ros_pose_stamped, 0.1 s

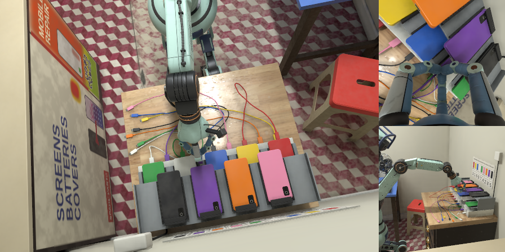R 691 -49 137, 56 3 -83, 37 -90 22, 0, tips 0 -10 132, 6 3 130, -7 4 133. Base. Camera 867 -41 1054, -28 -2 -96, 17 98 -7
pose: {position: {x: 0.6914, y: -0.0486, z: 0.1371}, orientation: {x: 0.932, y: 0.216, z: 0.287, w: 0.051}}
gripper: {position: 0.0003}
thumb: {thumb_x: 0.0000, thumb_y: -0.0095, thumb_z: 0.1321}
index: {index_x: 0.0061, index_y: 0.0027, index_z: 0.1305}
middle: {middle_x: -0.0070, middle_y: 0.0044, middle_z: 0.1327}
base: {forward: 0.0000, left: 0.0000, turn_left: 0.000}

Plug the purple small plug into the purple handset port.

pose: {position: {x: 0.6930, y: -0.0489, z: 0.1367}, orientation: {x: 0.932, y: 0.216, z: 0.288, w: 0.051}}
gripper: {position: 0.0005}
thumb: {thumb_x: 0.0000, thumb_y: -0.0035, thumb_z: 0.1286}
index: {index_x: 0.0005, index_y: 0.0002, index_z: 0.1270}
middle: {middle_x: 0.0015, middle_y: -0.0011, middle_z: 0.1262}
base: {forward: 0.0002, left: 0.0000, turn_left: 0.000}
